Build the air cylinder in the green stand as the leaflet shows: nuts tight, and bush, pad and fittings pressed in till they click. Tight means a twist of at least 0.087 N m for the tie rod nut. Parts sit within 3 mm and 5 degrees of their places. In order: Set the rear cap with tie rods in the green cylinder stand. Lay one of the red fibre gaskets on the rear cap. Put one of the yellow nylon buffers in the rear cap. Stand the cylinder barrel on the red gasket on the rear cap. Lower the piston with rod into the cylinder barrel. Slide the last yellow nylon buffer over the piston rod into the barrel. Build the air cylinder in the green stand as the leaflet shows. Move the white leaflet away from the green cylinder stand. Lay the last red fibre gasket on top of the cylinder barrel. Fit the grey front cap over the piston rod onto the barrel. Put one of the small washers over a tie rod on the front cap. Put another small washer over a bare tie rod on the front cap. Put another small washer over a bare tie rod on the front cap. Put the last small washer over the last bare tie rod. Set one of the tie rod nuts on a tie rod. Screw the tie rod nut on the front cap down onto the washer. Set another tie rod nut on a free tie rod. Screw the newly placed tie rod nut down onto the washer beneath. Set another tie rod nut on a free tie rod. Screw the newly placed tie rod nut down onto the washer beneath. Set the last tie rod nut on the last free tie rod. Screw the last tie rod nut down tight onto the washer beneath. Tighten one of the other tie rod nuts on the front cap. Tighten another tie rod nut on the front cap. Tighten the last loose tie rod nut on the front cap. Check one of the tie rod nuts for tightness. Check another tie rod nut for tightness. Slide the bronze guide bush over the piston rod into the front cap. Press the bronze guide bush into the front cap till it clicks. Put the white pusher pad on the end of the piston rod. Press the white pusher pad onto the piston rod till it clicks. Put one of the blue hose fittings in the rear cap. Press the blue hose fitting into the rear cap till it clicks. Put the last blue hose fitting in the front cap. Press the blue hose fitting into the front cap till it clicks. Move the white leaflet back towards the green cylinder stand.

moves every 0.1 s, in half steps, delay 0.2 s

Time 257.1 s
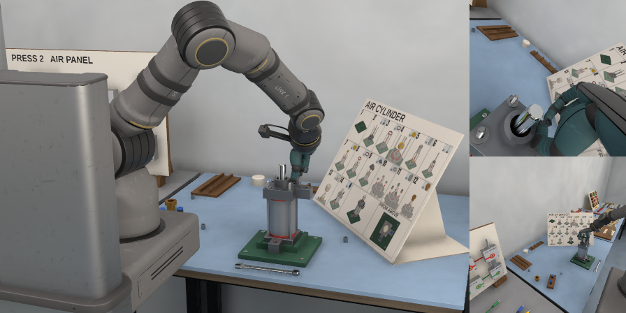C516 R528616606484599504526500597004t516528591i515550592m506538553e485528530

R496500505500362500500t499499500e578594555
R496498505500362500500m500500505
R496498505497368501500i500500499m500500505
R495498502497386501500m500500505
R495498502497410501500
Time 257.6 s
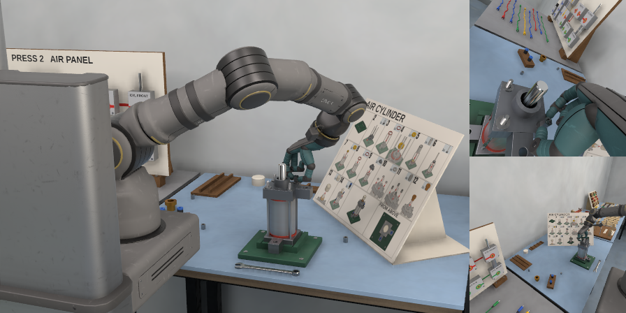C516 R528616606488599489433500574008t515525591i514554592m506537558e502547537

R497498501498444499500
hold
hold
hold
R497500501500498500500t499502500i500498500
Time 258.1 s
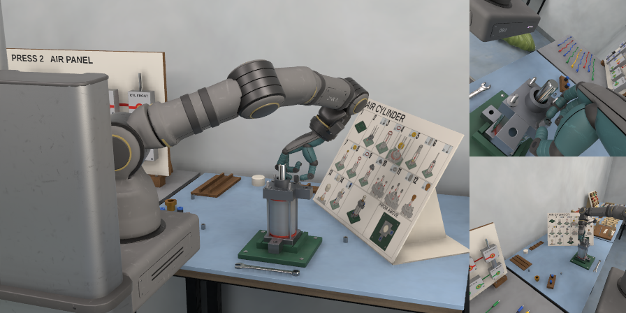C516 R528616606495599484405501532008t515525591i515554591m506537562e506555551

R497500501500496500500t500504500i501495500
R497500501500494500500t500504500
R499500502500494500500t500499500i500495500
Rt500498500i500495501
R500500500500500500500
R500498500500512500500t501504498i501496498
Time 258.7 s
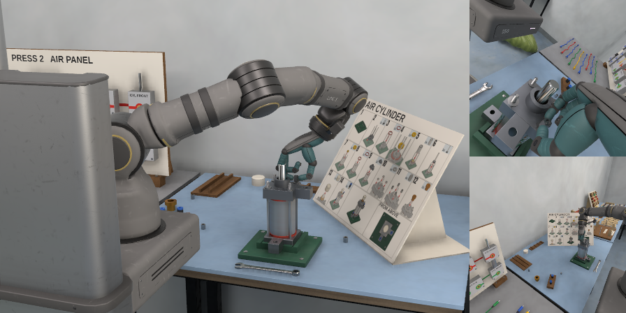C516 R528616606496599483404501529004t515527591i515550591m506537562e506555552

R503498499500528500500t502515492i503488490m500500498
R503500499500562500500t503523486i505482484m500500497
R503500497500594500500t503523485i505479482
R504500495500622500500t503524484i506479481m500500497e469448400
R502500494502636501500m500500497
